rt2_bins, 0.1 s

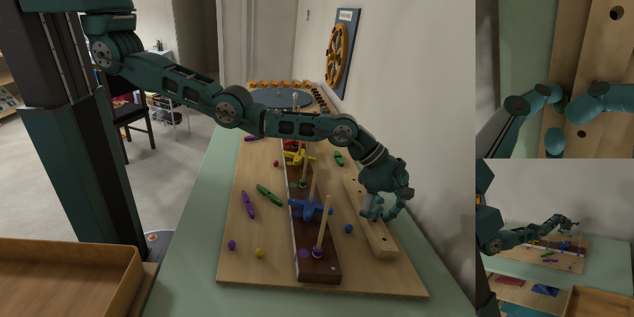R 773 -195 35, 27 -10 -96, -89 35 -29, 10, tips 0 0 153, 17 10 113, -17 10 113. Base. Camera 476 -694 476, -10 85 -51, 99 11 -1

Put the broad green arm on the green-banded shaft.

0 128 133 128 133 129 129 238 128 128 128 128 128 128 128 128 128 128 128 128
